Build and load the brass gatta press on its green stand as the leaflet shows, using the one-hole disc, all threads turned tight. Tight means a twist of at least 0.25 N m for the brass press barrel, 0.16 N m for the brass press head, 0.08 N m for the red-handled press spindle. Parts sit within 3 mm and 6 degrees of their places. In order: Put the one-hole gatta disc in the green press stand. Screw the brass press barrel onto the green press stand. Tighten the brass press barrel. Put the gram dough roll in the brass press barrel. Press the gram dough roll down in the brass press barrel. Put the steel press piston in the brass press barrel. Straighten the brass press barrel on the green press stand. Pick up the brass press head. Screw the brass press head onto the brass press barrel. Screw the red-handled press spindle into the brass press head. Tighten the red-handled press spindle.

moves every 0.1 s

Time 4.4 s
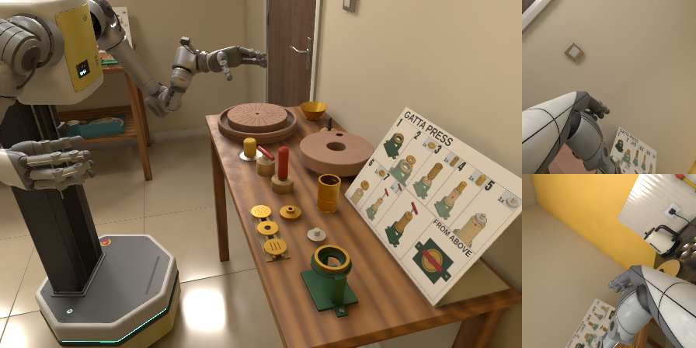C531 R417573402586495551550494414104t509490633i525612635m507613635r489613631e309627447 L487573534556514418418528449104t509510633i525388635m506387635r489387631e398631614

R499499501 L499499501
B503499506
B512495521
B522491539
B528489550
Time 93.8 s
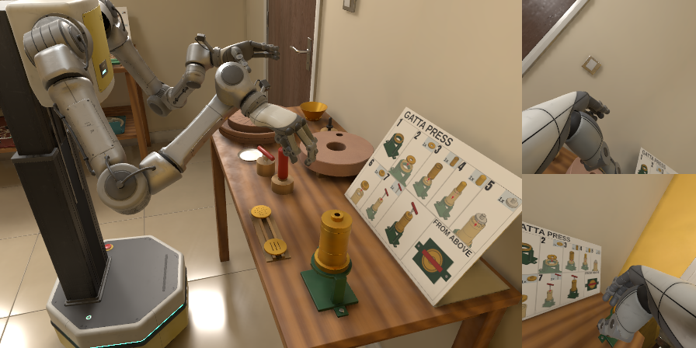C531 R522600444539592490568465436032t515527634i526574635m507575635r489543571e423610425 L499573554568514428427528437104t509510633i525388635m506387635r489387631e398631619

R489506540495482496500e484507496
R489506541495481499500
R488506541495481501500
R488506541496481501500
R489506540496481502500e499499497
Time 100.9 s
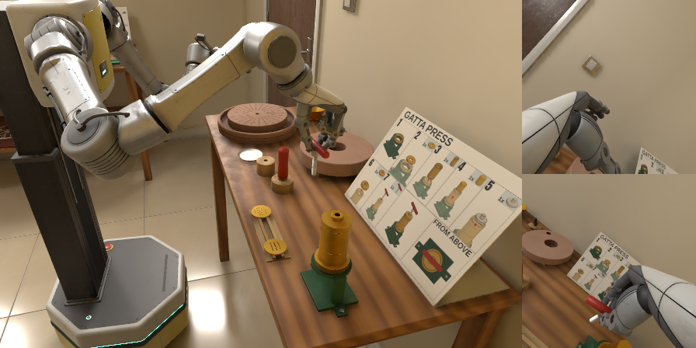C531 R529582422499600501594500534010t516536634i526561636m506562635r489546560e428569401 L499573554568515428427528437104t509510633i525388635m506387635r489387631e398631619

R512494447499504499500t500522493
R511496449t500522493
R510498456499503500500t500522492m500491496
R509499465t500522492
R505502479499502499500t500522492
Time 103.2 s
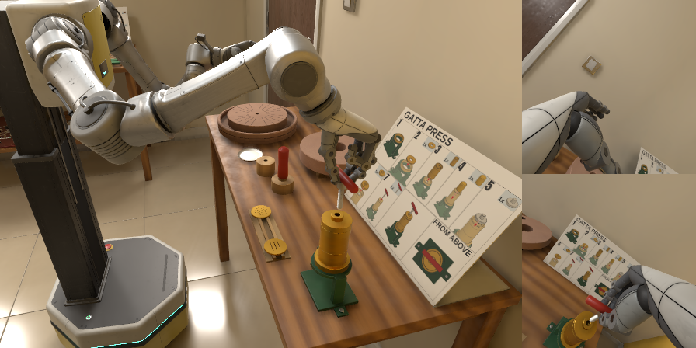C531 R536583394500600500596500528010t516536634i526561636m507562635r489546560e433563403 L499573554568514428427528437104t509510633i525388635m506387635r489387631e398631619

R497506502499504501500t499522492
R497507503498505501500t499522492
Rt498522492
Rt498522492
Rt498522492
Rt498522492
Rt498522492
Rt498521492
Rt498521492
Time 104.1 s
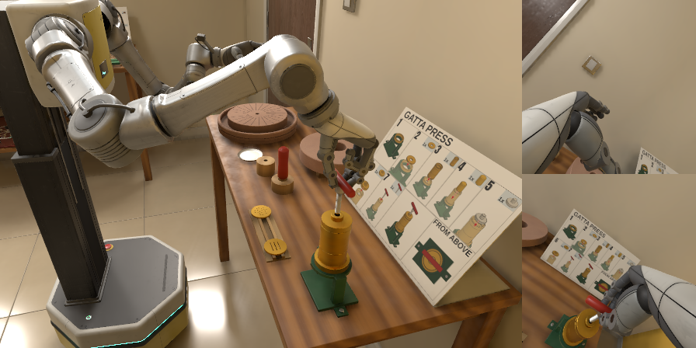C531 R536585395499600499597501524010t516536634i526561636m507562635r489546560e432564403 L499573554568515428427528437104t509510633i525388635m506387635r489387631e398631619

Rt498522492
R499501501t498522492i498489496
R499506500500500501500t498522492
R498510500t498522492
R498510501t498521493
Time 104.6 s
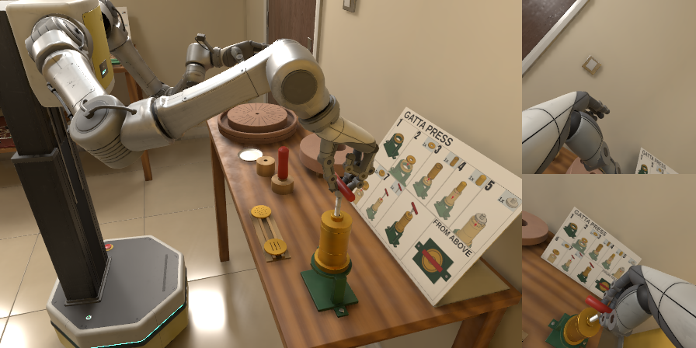C531 R536588395498600499597502524010t516536634i526561636m507562635r489546560e432565403 L499573554568515428427528437104t509510633i525388635m506387635r489387631e398631619

R498507501t498521493
R498502501t498521493
R498501501500509500500t497521493
R498501501500524500500t497521493
R498501500500536500500t497521493
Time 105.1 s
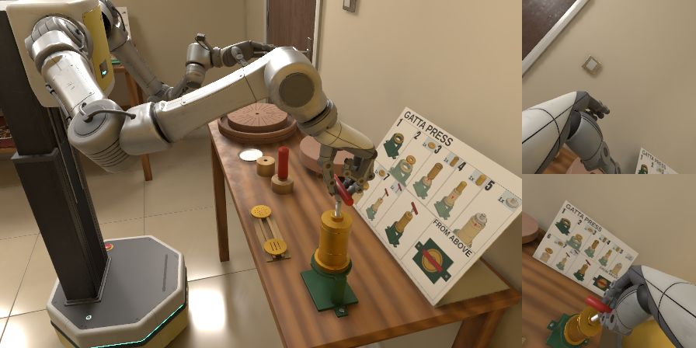C531 R536589395498600499600502509010t516536634i526561636m507563635r489546560e430567402 L499573554568514428427528437104t509510633i525388635m506387635r489387631e398631619

R498501500500540500500t497521493
R498501501499532500500t497520493
R498501501499517500500t497520492
Rt497521493
R498501501500501500500t497520493
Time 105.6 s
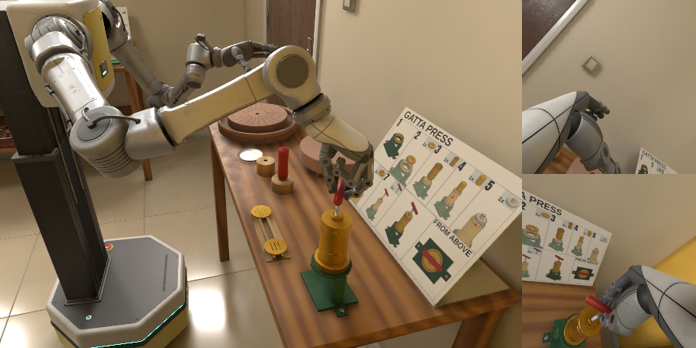C531 R536589394498600500594502467010t516536634i526561636m507563635r489546560e430570403 L499573554568514428427528437104t509510633i525388635m506387635r489387631e398631619

Rt497520493
Rt497520493
Rt497520493
Rt497520493
Rt497520493
Rt498510497i499494498m500495498
Rt500501500i500499500m500499500
Rt500499500i500501500m500501500
hold
Rt500499500i500501500m500501500
Rt500499500i500501500m500501500
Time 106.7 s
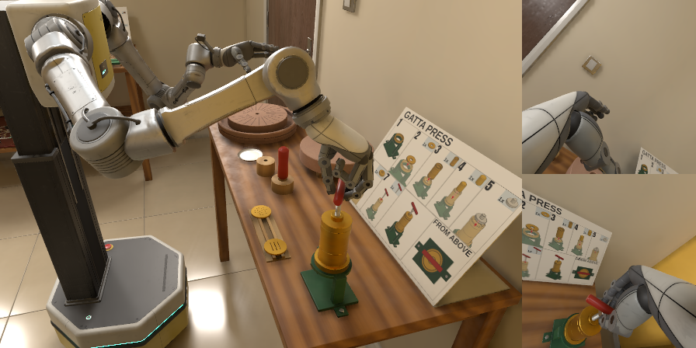C531 R536590394498600500594502466014t516534634i526563636m507565636r489546560e430571403 L499573554568514428427528437104t509510633i525388635m506387635r489387631e398631619

Rt499496500i500505500m500505500r500500501
Rt499495500i499506500r500498505
Rt500497500r500499506
Rt500501500r500499506
R498491501r500499506
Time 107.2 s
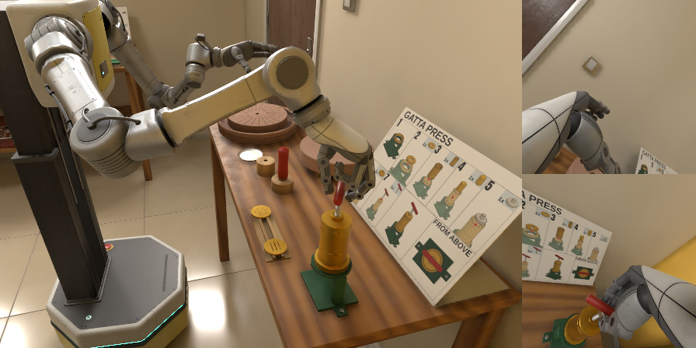C531 R536590394498600500594502466023t515531634i526569636m507569636r489545567e430571403 L499573554568514428427528437104t509510633i525388635m506387635r489387631e398631619

R498479501
R501476499499500496500t501504500i500494499m500496500r500499504
R507485495496500489500t501505500i500493499m500494500
R511496492494500484500t501505500i500493500r500500501
R512503491494500481500t501505500i500495500m500494500
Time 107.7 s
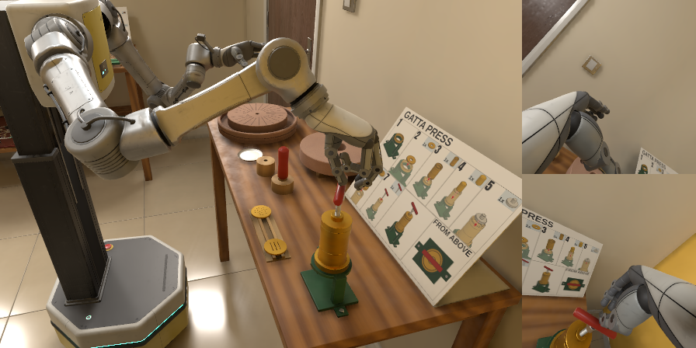C531 R540583392514599494593485467011t516536634i526562636m507564636r489543572e428570402 L499573554568514428427528437104t509510633i525388635m506387635r489387631e398631619

R510510493495500485500t501504500i500495500m500494500
R504517497497500492500t501504500i500494500m500494500
R494516496t501504500i500495500m500494500
R481508489500500499500t501504500
R470501489t501504500
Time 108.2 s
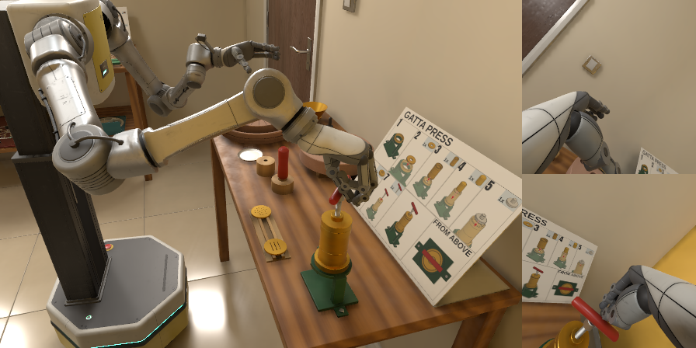C531 R539589387524597491591474467000t518544634i526556636m507556636r489543571e421578401 L500573554568514428427528437104t509510633i525388635m506387635r489387631e398631619

R464500497t500499500i499497499m499498499
R467499511t500507497i499494498m499495497r500500498
R476499524t500506497i499495498r500500497
R489499533t500503499i499497499m500498499r500500497
R502499536t500502500r500500497
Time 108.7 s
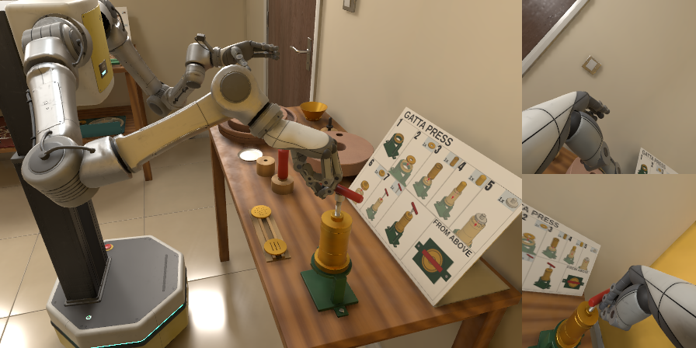C531 R527589396525597491591474467000t518544634i526555635m507553635r489544568e410581397 L499573554568514428427528437104t509510633i525388635m506387635r489387631e398631619

R515499531r500500497
R525500521r500501498
R530499508r500501498
R531500495r500501499
R525499481
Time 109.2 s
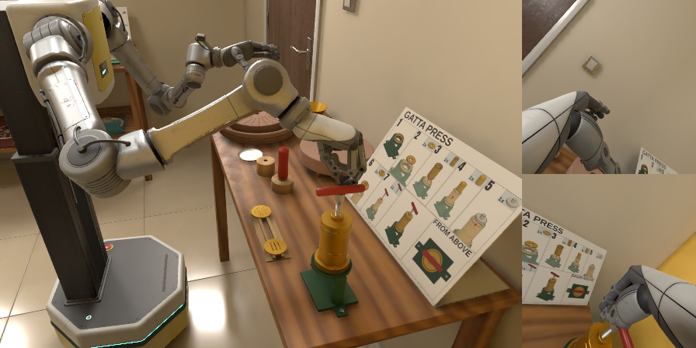C531 R541590401523597492591475467000t517544634i525555636m507553635r489545565e423581403 L499573554568515428428528437104t509510633i525388635m506387635r489387631e398631619

R515499471
R500498468
R486498468
R475499476t500503499
R467499487t501510497i499494498m499496498
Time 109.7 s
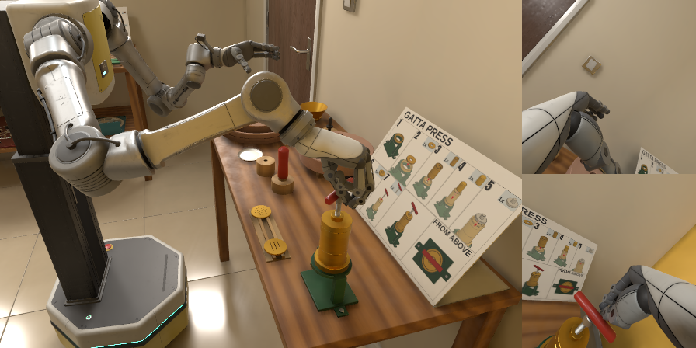C531 R537590386524597492591475467000t518545634i526555636m507554635r489545565e420578400 L499573554568514428427528437104t509510633i525388635m506387635r489387631e398631619

R466499502t500503499i500498499m500499500r500501497
R469499516t500502499r500500498
R479499527r500500499
R491499534m500499499r500499502
R505499534t501510497i498494498m499496498
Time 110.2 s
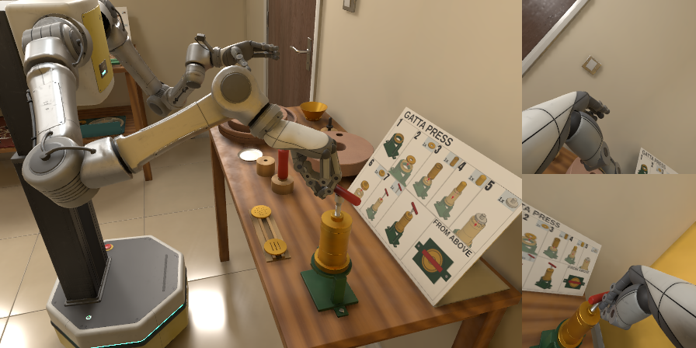C531 R527590397524597491591474467000t518545634i526555635m507553635r489545564e410582397 L499573554568514428427528437104t509510633i525388635m506387635r489387631e398631619

R518500529t502518493i497490496m499492495r500501500
R527499518t502520492i497490496m499491495r500501498
R532499505t502518492r500501497
R530500491t502518492m500495497r500501497
R523500478t501517492
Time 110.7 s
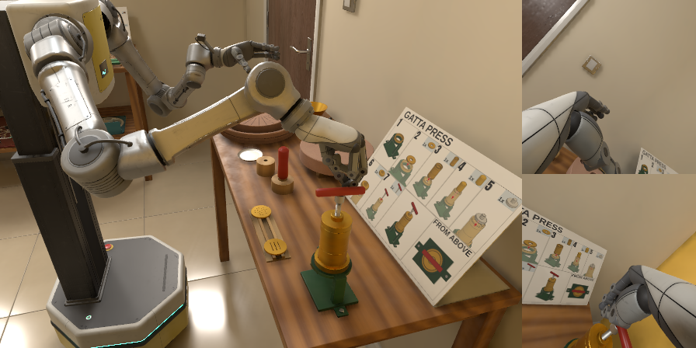C531 R541591400523597492591475467000t518548633i526555636m506550633r489546561e423581403 L500573554568515428428528437104t509510633i525388635m506387635r489387631e398631619

R511499470t500509496i497493497m500499499r500501497
R497498467t500499500i499498499m500503501
R483498471t500499500m499503501r499500500
R472498479m499501501r500499503
R466499491m500501501r500499504
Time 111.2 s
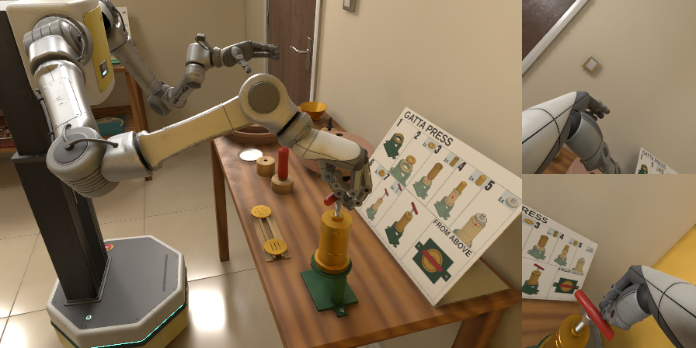C531 R536591386524597491591474467000t518546633i526556636m506552634r489546561e419579400 L499573554568514428427528437104t509510633i525388635m506387635r489387631e398631619

R466499505i500498500r500499503
R472500519r500499502e477504492
R482499530i499498499r500499502
R495499534t501504499i498496498m499500500
R508499534t502512496i498493497m499496498
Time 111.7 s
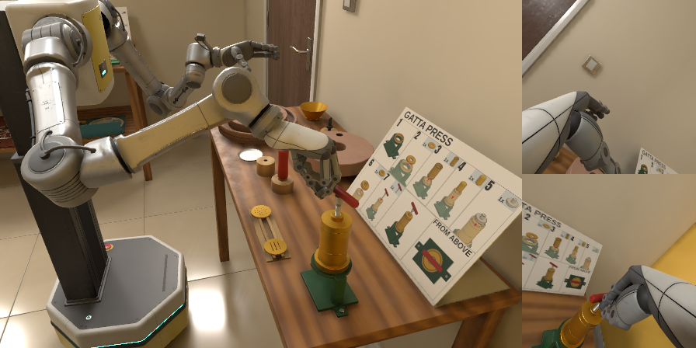C531 R527591397524597491591474467000t518546633i526555636m506552634r489545565e410581396 L499573554568514428428528437104t509510633i525388635m506387635r489387631e398631619

R513499525t504518492i497490495m499493496r500501498
R508499513t503517493i497489496r500501497
Rt501516493m501495497
Rt501515494i496488495r500501498
Rt502510495i497490496m501499499r500501497
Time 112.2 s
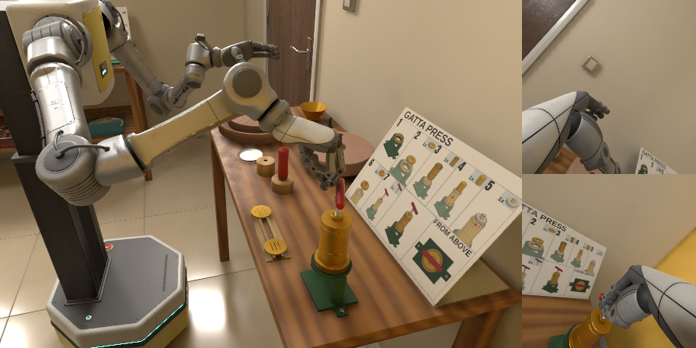C531 R530591402524597491591474467000t519549632i526556636m506548632r489546561e414582399 L499573554568514428427528437104t509510633i525388635m506387635r489387631e398631619

Rt500502499i498495498m500503502
Rt499496500i499498499m500505503
R500499501m500505503r500499502
Rr500499504
Rm500505502r500499504
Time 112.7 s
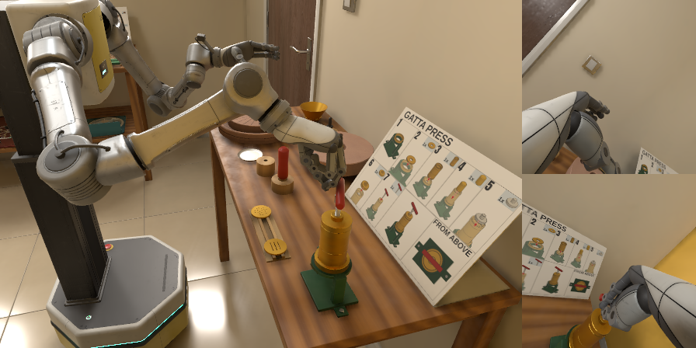C531 R531591402524597491591475467000t518547632i526556636m506549633r489546562e414582399 L499573554568514428427528437104t509510633i525388635m506387635r489387631e398631619

Rr500499503
hold
R501499501
R513499502t500498501m500505503r500500501
R526499502i500498500
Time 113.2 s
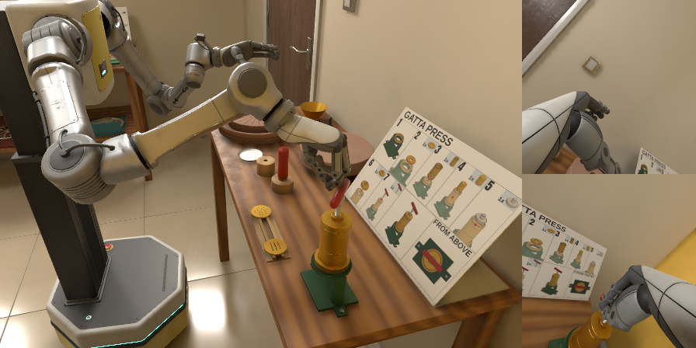C531 R534591402524597492591475467000t518547632i526556636m506549632r489545565e416582400 L499573554568514428428528437104t509510633i525388635m506387635r489387631e398631619

R530500494t500498500
R526500483
R514499472i499498499
R501498467
R485498469i499499499
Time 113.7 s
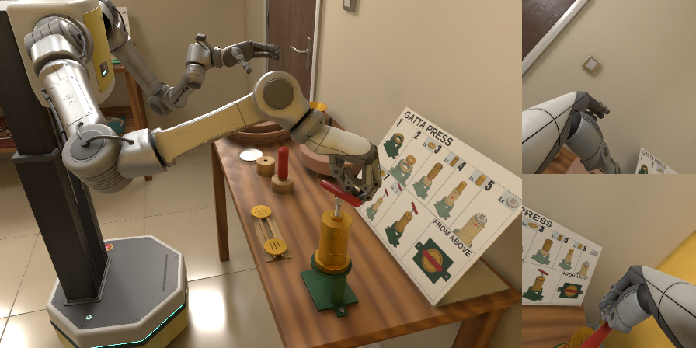C531 R543592391524597492591475467000t518546632i526556636m506554635r489545565e425579403 L499573554568515428427528437104t509510633i525388635m506387635r489387631e398631619

R474498476
R467500488t501506498i499495498m500496498
R466500502t500500501i500498499m500499499r500501498
R470500517t500499501i500498500r500500499
R478499527
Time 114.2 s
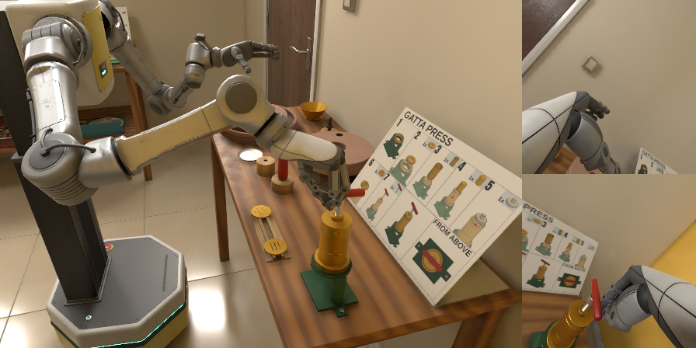C531 R528592390525597491591474467000t518545632i527556636m506554635r489545564e410580396 L499573554568514428427528437104t509510633i525388635m506387635r489387631e398631619

R492499534r500499501
R505499535i499498499
R519499529m501499500r500500501
R528499518
R531499504i499498499
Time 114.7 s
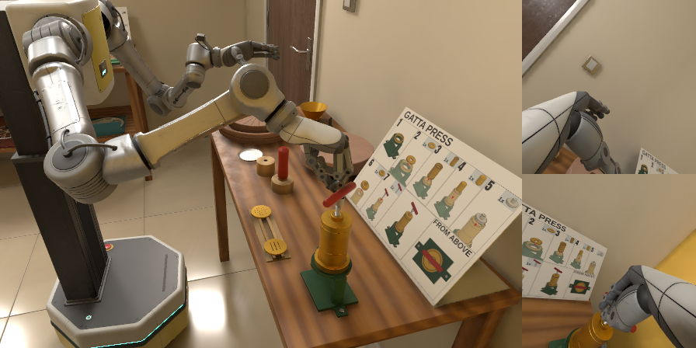C531 R535592403524597491591475467000t518544633i526555636m507553635r489545565e417582400 L499573554568514428428528437104t509510633i525388635m506387635r489387631e398631619

R530500491t500501500
R522499478
R512498471t500502500e509489501
R501498472
R494498479
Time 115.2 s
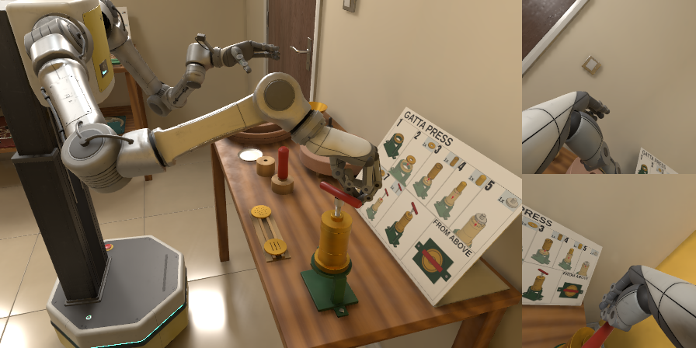C531 R544592392524597492591475468000t518545633i526555635m507553635r489545565e424578403 L499573554568514428427528437104t509510633i525388635m506387635r489387631e398631619

R492499487
R493499491t501507498i498494498m499496498
R494499494t503514494i497490496m499492495r500500499
R495500496t503516493i496488495m499491494r500501497
Rt501515494i496486495m499490495
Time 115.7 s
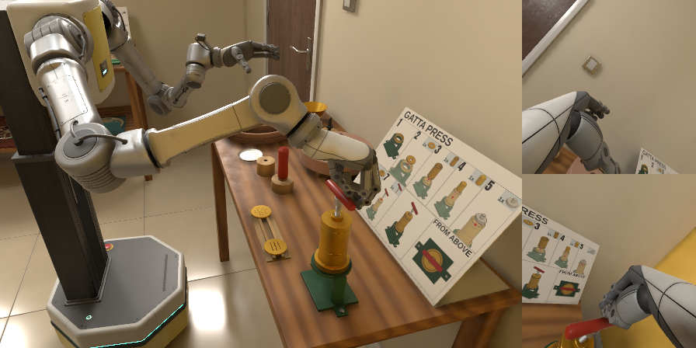C531 R542592389524597492591474467000t519550632i526557636m507552634r489545563e422577401 L499573554568514428427528437104t509510633i525388635m506387635r489387631e398631619

Rt501514494r500501497
Rt501514494r500501498
Rt501515494
Rt501515494
Rt501515494
R497498501t501514494i496487495m500493496
R500490505500500499500t499501498i499499499m501504500r500499502
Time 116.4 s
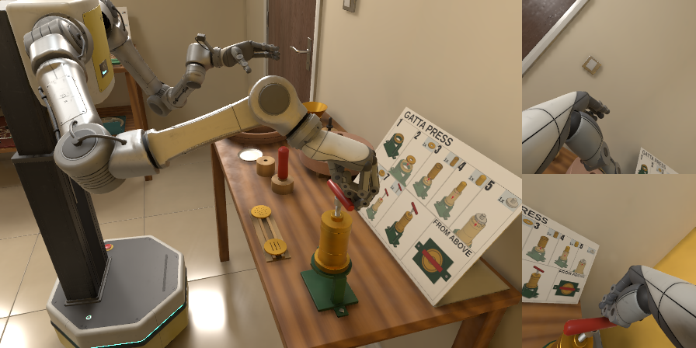C531 R542592389524597492591474467000t519550632i527556636m505551634r489547561e422577401 L499573554568514428427528437104t509510633i525388635m506387635r489387631e398631619

R502480510499500497500t495477502i501518501m501526503r500499506
R498472518498500496500t494463502i501533500m501539503r500496508
R493471525498500496500t494462501i501532499m501532501r500498508
R488476533499500495500t496477499i498522498m500521498
R486484539499500495500
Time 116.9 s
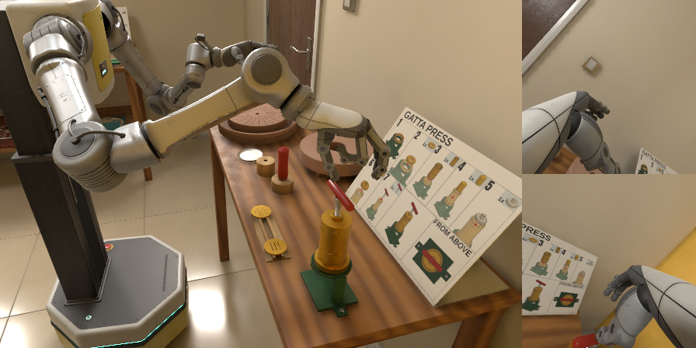C531 R541580398531595489589468468062t512511634i527590636m507589636r489543570e422577401 L499573554568514428427528437104t509510633i525388635m506387635r489387631e398631619

R485489541499500496500m500505500
R485490542499500497500
R485490542499499497500
R485490541499499496500
R487491536499500497500e504505504
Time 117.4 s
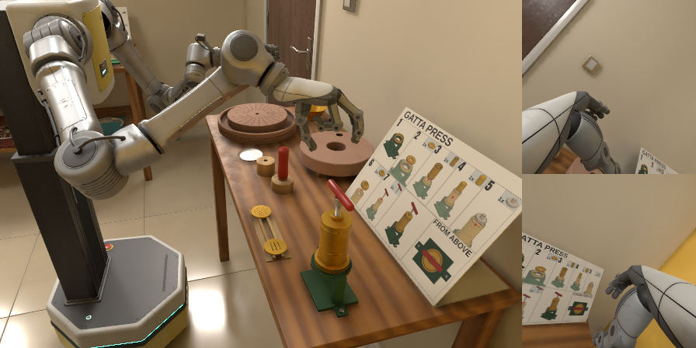C531 R534575419538592487586460469069t512508633i525593635m507594636r489544571e421582402 L499573554568514428427528437104t509510633i525388635m506387635r489387631e398631619

R490493528499500498500
R494495516
R497498506
hold
hold
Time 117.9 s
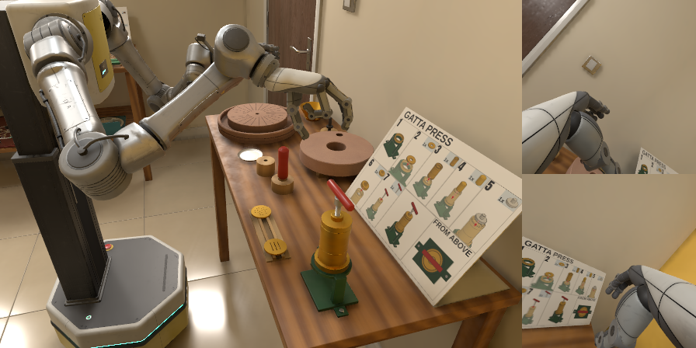C531 R531574426539591487586458469069t512508633i525593635m507594636r489544571e422583403 L499573554568515428427528437104t509510633i525388635m506387635r489387631e398631619

hold
hold
hold
hold
hold
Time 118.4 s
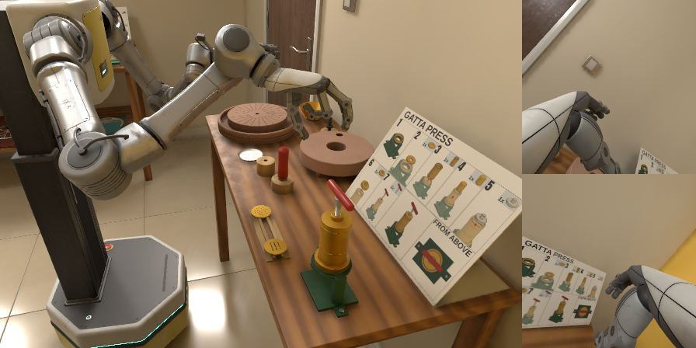C531 R531574426539591487586458469069t512508633i525593635m507594636r489544571e422583403 L499573554568514428427528437104t509510633i525388635m506387635r489387631e398631619

hold
hold
hold
hold
hold
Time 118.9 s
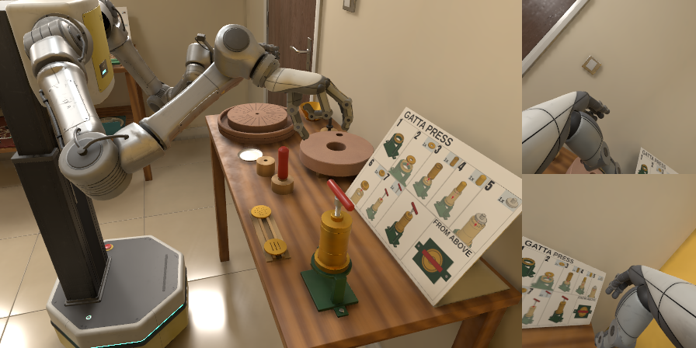C531 R531574426539591487586458469069t512508633i525593635m507594636r489544571e422583403 L499573554568514428427528437104t509510633i525388635m506387635r489387631e398631619

done
